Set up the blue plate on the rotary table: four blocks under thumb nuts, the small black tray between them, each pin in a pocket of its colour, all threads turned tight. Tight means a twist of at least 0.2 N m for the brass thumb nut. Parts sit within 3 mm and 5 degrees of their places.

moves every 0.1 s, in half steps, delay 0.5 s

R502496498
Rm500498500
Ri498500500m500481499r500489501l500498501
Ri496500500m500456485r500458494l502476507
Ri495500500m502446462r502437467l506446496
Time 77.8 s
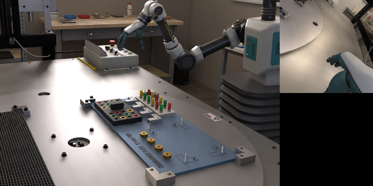C519 R494591686500600500404500473096t515488623i521606624m504606625r487607622l472604602e564605692

Rm502461457r503452448l507440467
Ri498500500m502484471l505464455
Rl501491466
Rm500499494l500501485
Rm500500495r500500498l500501496
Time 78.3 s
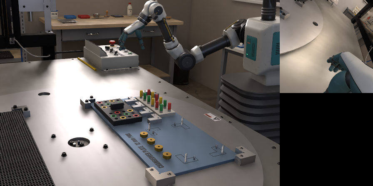C519 R494591685500600500404500473085t515488623i518605624m504570616r487574619l473587608e563605692

R504498498r500500496l500501498
Rr500501497e504500504
Rr500500498e508496504
R502498498r500500499e512492507
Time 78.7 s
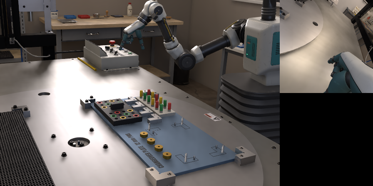C519 R494591685500600500404500473071t515488623i515605624m506543578r490540570l479538562e563605692

Re516490507
Re520488507
Re522484509
Re524482509
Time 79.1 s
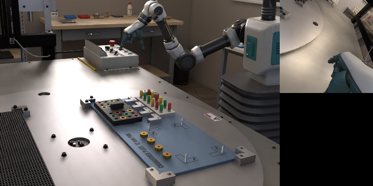C519 R494591685500600500404500473072t515488623i515606624m506543574r490540567l478539560e564605692

Re526480509
Re526478509
Re526478509
Re526478509
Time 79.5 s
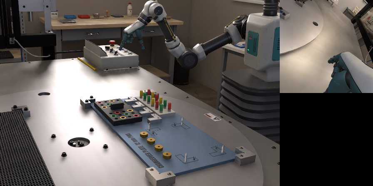C519 R494591685500600500404500473072t515488623i515606624m506543574r490540566l478539560e567602693

Re524476509
Re524474509
R502496498e522476507
Re520476507
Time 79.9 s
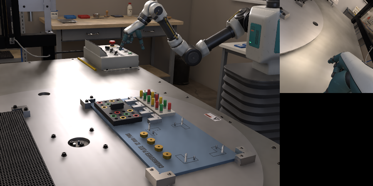C519 R494591685500600500404500473072t515488623i515606624m506543574r490540566l478539560e572598694

Re518480507
R504496500e516482507
Re512486507
hold
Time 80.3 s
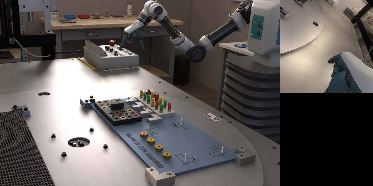C519 R494591685500600500404500473072t515488623i515606624m506543574r490540566l478539560e576594695

R502496498e504494502
hold
hold
hold
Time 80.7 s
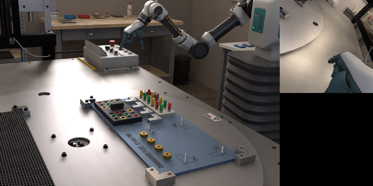C519 R494591686500600500404500473072t515488623i515606624m506543574r490540566l478539560e580589696

hold
hold
B500501502
B501505511
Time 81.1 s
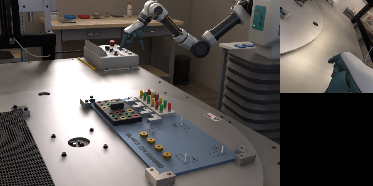C519 R494591685500600500404500473072t515488623i515606624m506543574r490540566l478539560e580588696

B502511525
B503518541
B504524554
B504528564
B504531572
